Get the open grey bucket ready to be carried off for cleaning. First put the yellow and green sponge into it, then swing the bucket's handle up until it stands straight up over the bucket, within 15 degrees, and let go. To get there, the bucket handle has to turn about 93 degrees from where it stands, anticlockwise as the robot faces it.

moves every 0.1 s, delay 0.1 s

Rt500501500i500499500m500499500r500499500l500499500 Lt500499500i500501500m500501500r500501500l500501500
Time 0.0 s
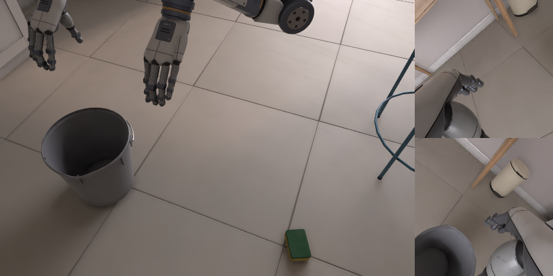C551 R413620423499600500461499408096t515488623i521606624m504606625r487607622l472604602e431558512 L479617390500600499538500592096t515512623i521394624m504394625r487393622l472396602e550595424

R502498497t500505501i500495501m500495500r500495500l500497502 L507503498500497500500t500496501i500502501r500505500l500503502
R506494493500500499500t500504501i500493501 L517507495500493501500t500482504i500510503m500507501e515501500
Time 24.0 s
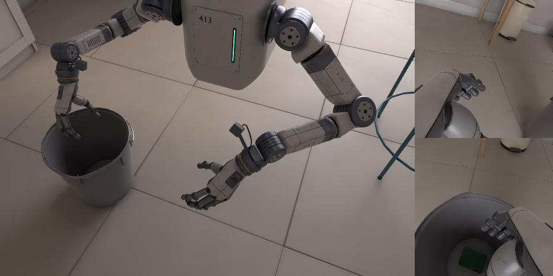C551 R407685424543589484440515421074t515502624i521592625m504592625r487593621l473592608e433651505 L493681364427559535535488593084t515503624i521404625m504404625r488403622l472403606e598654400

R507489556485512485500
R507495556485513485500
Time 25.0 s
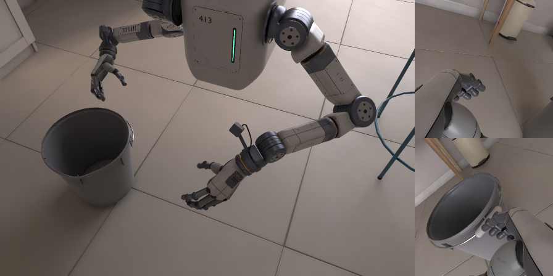C551 R417698472557537427418516445074t515502624i521592625m504592625r487593621l473592608e471658513 L493681364427559535535488593084t515503624i521404625m504404625r488403622l472403606e598654400

R501532495497503496500
R500522495
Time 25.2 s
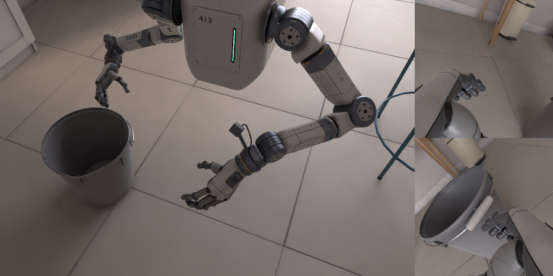C551 R418707471556531423417518447074t515502624i521592625m504592625r487593621l473592608e470662510 L493681364427559535535488593084t515503624i521404625m504404625r488403622l472403606e598654400

R500511497
hold
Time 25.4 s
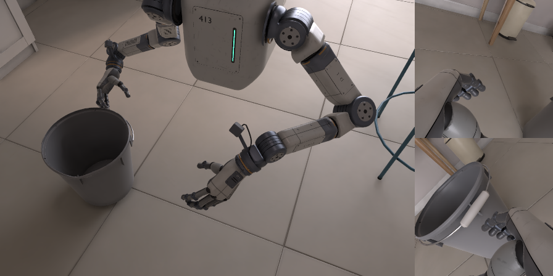C551 R417711470556530423417518447074t515502624i521592625m504592625r487593621l473592608e467664507 L493681364427559535535488593084t515503624i521404625m504404625r488403622l472403606e598654400

hold
R500500500
hold
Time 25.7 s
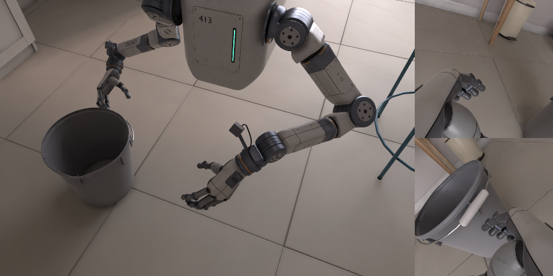C551 R417711469556531423417518447074t515502624i521592625m504592625r487593621l473592608e467664507 L493681364427559535535488593084t515503624i521404625m504404625r488403622l472403606e598654400

Rt516509502i500509498m500504501
Rt545533495i502527492m500517500r499508500l499504499
Rt556559478i504538483m500539494r498528494l495511495
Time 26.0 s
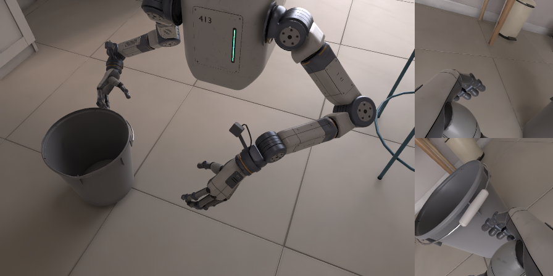C551 R417711469556531423417518447074t518504625i521594625m504592625r487593621l473592608e467664507 L493681364427559535535488593084t515503624i521404625m504404625r488403622l472403606e598654400

Rt537576459i504534480m501547484r497537487l491522486
Rt499571455i503521484m501540478r496539479l489525480
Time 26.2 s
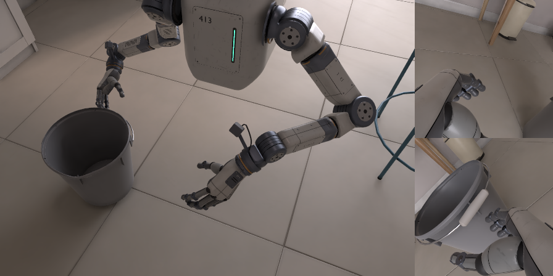C551 R417711469556531423417518447068t559531620i523617618m503611625r486604621l471597606e467664507 L493681364427559535535488593084t515503624i521404625m504404625r488403622l472403606e598654400

Rt484545470r497524483
Rt486520487i501507494m500506495r499509493l496509491
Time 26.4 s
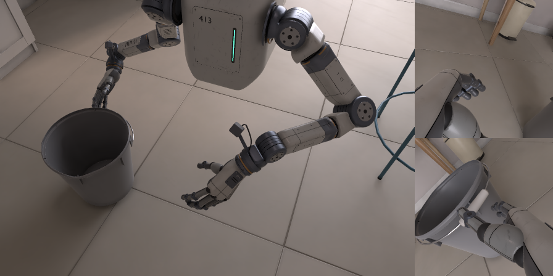C551 R417711469556531423417518447042t574582589i525635605m504643612r484632609l465612597e467664507 L493681364427559535535488593084t515503624i521404625m504404625r488403622l472403606e598654400

Rt492505498i501500500m500491508r500499501l498504496
Rt493494509i502490509m500446522r501474516l500494504
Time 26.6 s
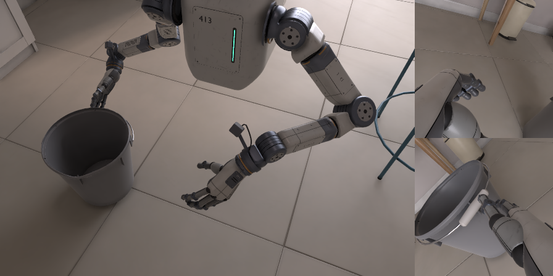C551 R417711469556531423417518447029t560601576i526641600m504649606r483641601l461620589e467664507 L493681364427559535535488593084t515503624i521404625m504404625r488403622l472403606e598654400

Rt489486515i502477518m501402497r505421512l506456517
Rt482480516i502479515m501407455r507401471l515423495
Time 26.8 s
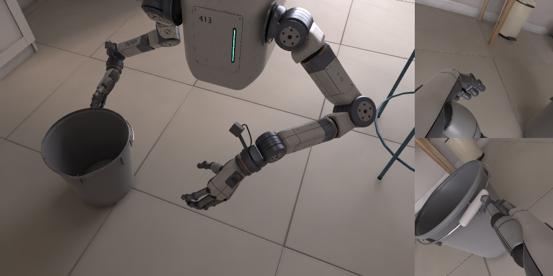C551 R417711469556531423417518447019t556601579i527637604m504632618r483635607l461619590e467664507 L493681364427559535535488593084t515503624i521404625m504404625r488403622l472403606e598654400

Rt480485509i501481511m499447443r505428444l516429460
Rt486491503i500489505r502475448l518467450
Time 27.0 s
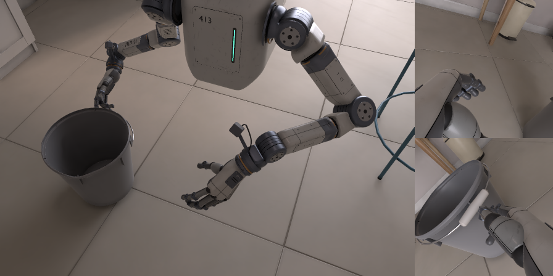C551 R417711469556531423417518447000t547589591i529621616m505552605r488562612l460570606e467664507 L493681364427559535535488593084t515503624i521404625m504404625r488403622l472403606e598654400

Rt493497499l505495470
Rt498497501m500500493r500501494l499500490
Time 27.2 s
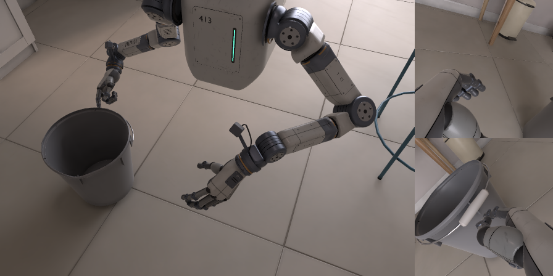C551 R417711469556531423417518447000t534581594i529611621m505539570r490537563l478537560e467664507 L493681364427559535535488593084t515503624i521404625m504404625r488403622l472403606e598654400

Rt500497502m500501495r500500498
Rt500498502r500501498l501500498
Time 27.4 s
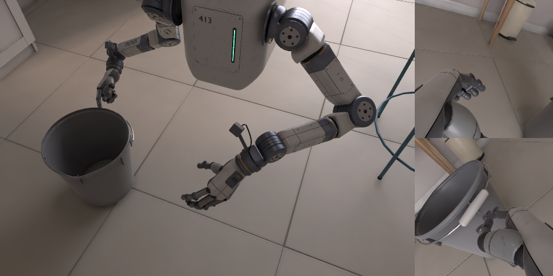C551 R417711469556531423417518447000t533580593i529610621m505539566r490537560l478537556e467664507 L493681364427559535535488593084t515503624i521404625m504404625r488403622l472403606e598654400

hold
hold
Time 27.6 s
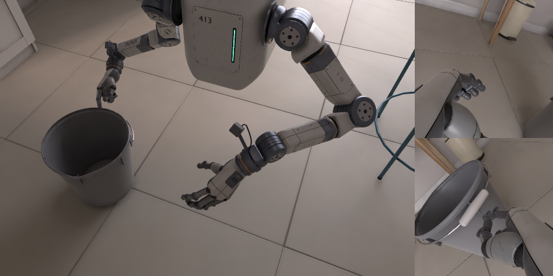C551 R417711469556531423417518447000t533578595i529610621m505540564r490537559l478537555e467664507 L493681364427559535535488593084t515503624i521404625m504404625r488403622l472403606e598654400

hold
R499502496
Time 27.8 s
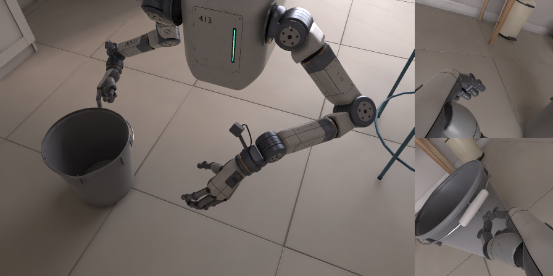C551 R417711469556531423417518447000t533578595i529610621m505540564r490538558l478537554e467664507 L493681364427559535535488593084t515503624i521404625m504404625r488403622l472403606e598654400

R498504492
R499503489
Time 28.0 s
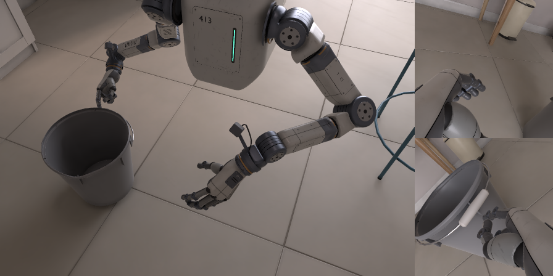C551 R417711468556531423417518447000t533578595i529610621m505540564r490538558l478537554e467664507 L493681364427559535535488593084t515503624i521404625m504404625r488403622l472403606e598654400

R499500488
R500495491
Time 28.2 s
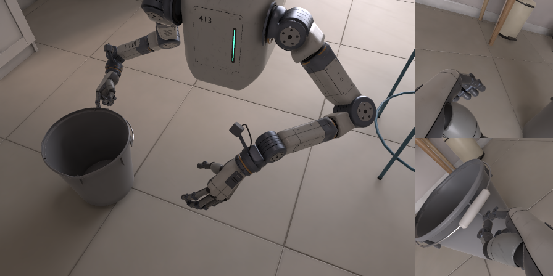C551 R417712466556531423417518447000t533578595i529610621m505540564r490538558l478537554e467664506 L493681364427559535535488593084t515503624i521404625m504404625r488403622l472403606e598654400

R500490496
R500488500
